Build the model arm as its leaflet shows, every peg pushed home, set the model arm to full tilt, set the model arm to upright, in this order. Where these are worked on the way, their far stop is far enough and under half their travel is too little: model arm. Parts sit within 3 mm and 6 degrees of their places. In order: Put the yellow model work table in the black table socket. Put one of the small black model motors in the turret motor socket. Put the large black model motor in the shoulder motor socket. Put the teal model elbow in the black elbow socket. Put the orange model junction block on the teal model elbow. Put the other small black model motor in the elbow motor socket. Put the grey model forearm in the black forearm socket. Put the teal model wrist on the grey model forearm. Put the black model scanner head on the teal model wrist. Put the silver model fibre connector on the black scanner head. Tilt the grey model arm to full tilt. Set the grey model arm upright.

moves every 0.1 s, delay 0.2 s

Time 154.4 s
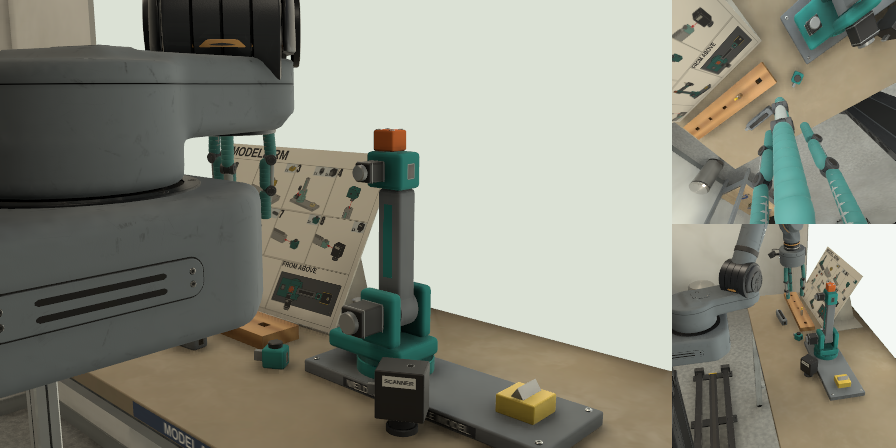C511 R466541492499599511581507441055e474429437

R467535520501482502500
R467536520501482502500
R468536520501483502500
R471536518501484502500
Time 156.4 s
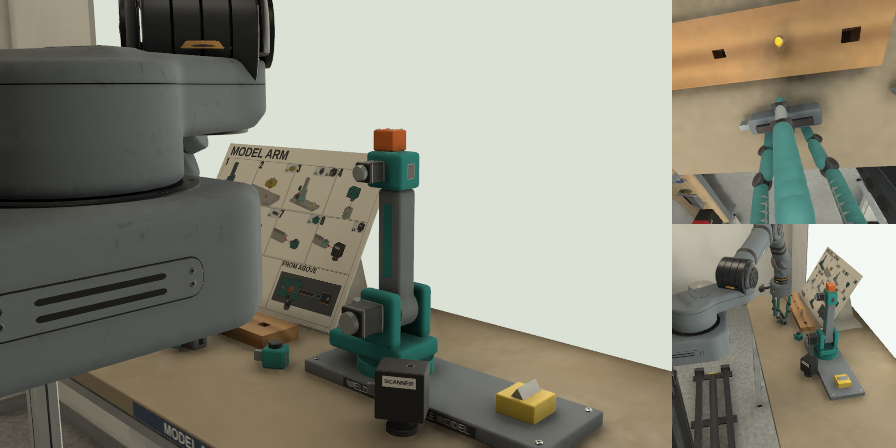C511 R438585508491599509598510484055e455468465

hold
hold
hold
hold
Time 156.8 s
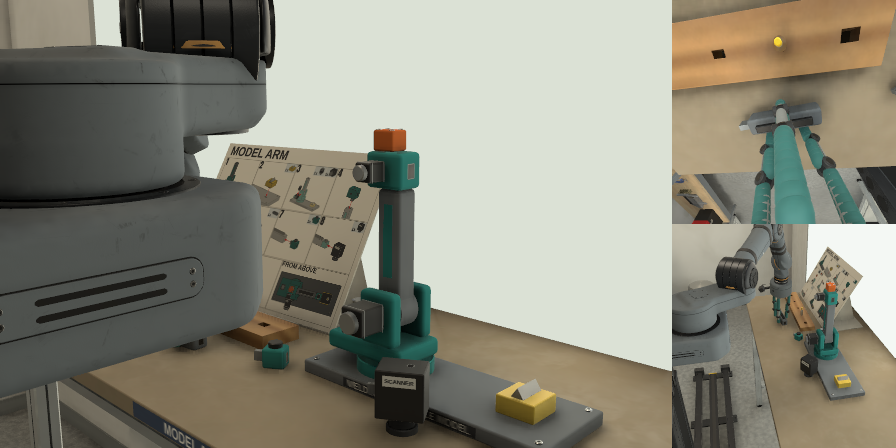C511 R438585508491599509598510484044e455468465

hold
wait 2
R503487497
R507474491
R516473477500501500500
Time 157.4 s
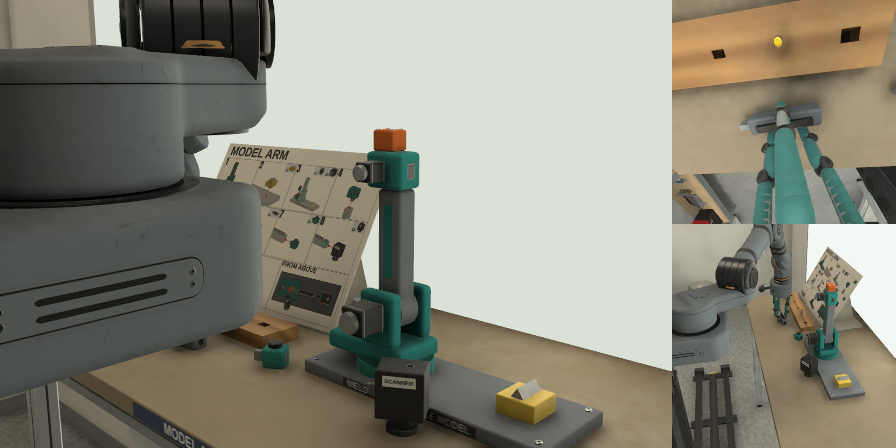C511 R438585508491599509598510484041e455468465

R525479465
R530482460499501501500
R531482459499501501500
R531483459499502500500
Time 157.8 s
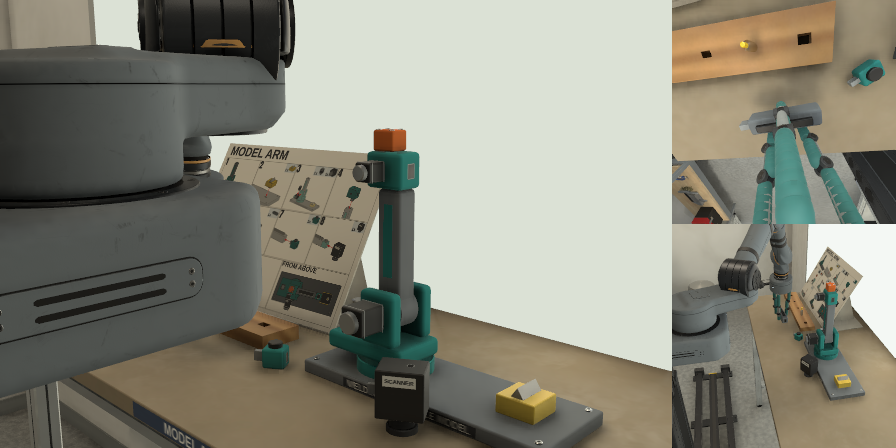C511 R446574497491599510598511483041e461456458

R531483459
R531484459498501500500
R531484459
R531484459499501500500
